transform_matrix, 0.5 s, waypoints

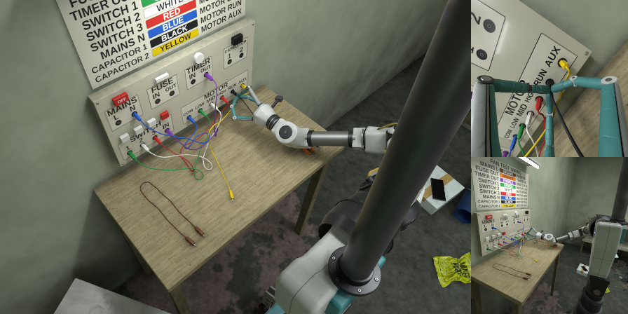R 736 -377 108, 100 0 -3, -3 0 -100, 3, tips 0 -5 166, 9 5 166, -7 4 166. Base. Camera -17 295 1036, 44 -41 -80, -66 -75 1
matrix: -0.002 -0.033 0.999 0.736 -1.000 0.001 -0.002 -0.377 0.000 -0.999 -0.033 0.108; gripper: 0.003; thumb: 0.000 -0.005 0.166; index: 0.009 0.005 0.166; middle: -0.007 0.004 0.166
base: 0.000 0.000 0.000

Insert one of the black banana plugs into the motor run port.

matrix: -0.001 -0.034 0.999 0.742 -1.000 0.002 -0.001 -0.378 -0.002 -0.999 -0.034 0.107; gripper: 0.000; thumb: 0.000 -0.003 0.166; index: 0.004 0.002 0.166; middle: -0.002 0.001 0.165
